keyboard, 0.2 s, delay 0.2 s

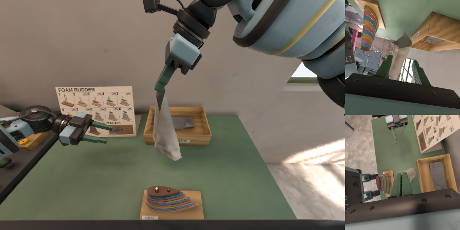R -33 149 271, -50 87 -1, -3 0 100, 2. L -257 361 277, 91 42 2, -2 -1 100, 50. Base. Head 0 43. Camera 588, 0 68 73, 100 0 0

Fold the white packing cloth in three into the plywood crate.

R> z3
